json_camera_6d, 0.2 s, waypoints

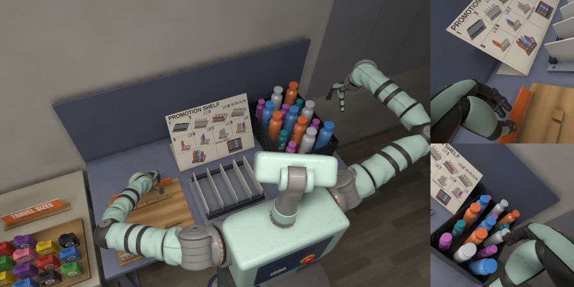R 484 -161 1277, 3 79 61, -28 -58 76, 81, tips 13 -10 103, 18 89 104, 3 90 105. L -268 182 1442, 2 58 81, -9 81 -58, 13, tips 12 -27 104, 20 -52 105, 5 -52 105. Base. Camera 1348, -1 -62 -79
{"right": {"position": [0.484, -0.161, 1.277], "rotation": [-0.960, 0.190, -0.206, -0.279, -0.581, 0.764], "gripper": 0.081, "thumb": [0.013, -0.010, 0.103], "index": [0.018, 0.089, 0.104], "middle": [0.003, 0.090, 0.105]}, "left": {"position": [-0.268, 0.182, 1.442], "rotation": [0.995, 0.065, -0.071, -0.094, 0.809, -0.580], "gripper": 0.013, "thumb": [0.012, -0.027, 0.104], "index": [0.020, -0.052, 0.105], "middle": [0.005, -0.052, 0.105]}, "base": [0.000, 0.000, 0.000]}

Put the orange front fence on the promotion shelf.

{"right": {"position": [0.484, -0.161, 1.277], "rotation": [-0.960, 0.190, -0.206, -0.279, -0.581, 0.764], "gripper": 0.081, "thumb": [0.013, -0.010, 0.103], "index": [0.018, 0.089, 0.104], "middle": [0.003, 0.090, 0.105]}, "left": {"position": [-0.320, 0.179, 1.446], "rotation": [0.987, -0.135, 0.091, 0.163, 0.810, -0.563], "gripper": 0.013, "thumb": [0.012, -0.026, 0.104], "index": [0.020, -0.052, 0.105], "middle": [0.005, -0.053, 0.105]}, "base": [0.000, 0.000, 0.000]}
